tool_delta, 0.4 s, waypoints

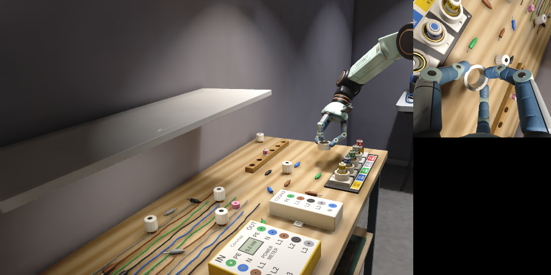R 399 399 1104, -51 77 -38, -80 -27 53, 34, tips 0 -31 146, 12 6 141, -25 19 146. Base. Camera 514, -3 30 95, 100 9 0

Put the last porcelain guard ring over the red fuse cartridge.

R453451428494499497495t500503499i511506505m499492499 B500500500
